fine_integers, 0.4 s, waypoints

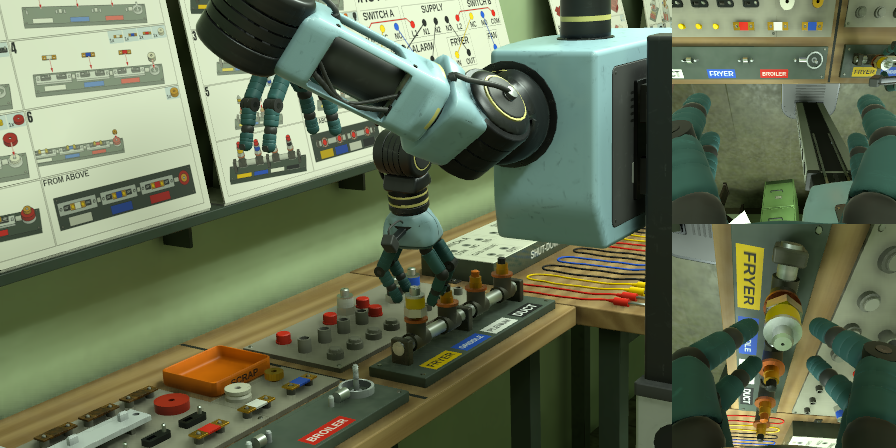R 360 -73 105, 3 -17 -99, 98 19 0, 39, tips 18 -28 131, 19 28 131, -19 28 131, -19 -27 131. L 359 203 388, 0 0 -100, 0 -100 0, 112, tips 19 66 131, 19 -66 131, -19 -66 131, -19 66 131. Base. Camera -544 1279 597, 60 -77 -23, -79 -60 -5
35963,-7255,10539,19178,23155,-1638,3917,1832,-2766,13104,1857,2771,13097,-1857,2785,13088,-1857,-2748,13106,35872,20301,38809,31406,27,-34,11170,1856,6611,13104,1857,-6606,13105,-1857,-6606,13105,-1857,6615,13101,0,0,0

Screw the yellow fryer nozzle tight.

37236,-6287,10539,5628,29405,-459,3914,1832,-2749,13103,1857,2781,13091,-1857,2717,13108,-1857,-2737,13114,35878,20241,38831,31410,28,-14,11170,1856,6611,13104,1857,-6606,13105,-1857,-6606,13105,-1857,6615,13101,-1,4,4
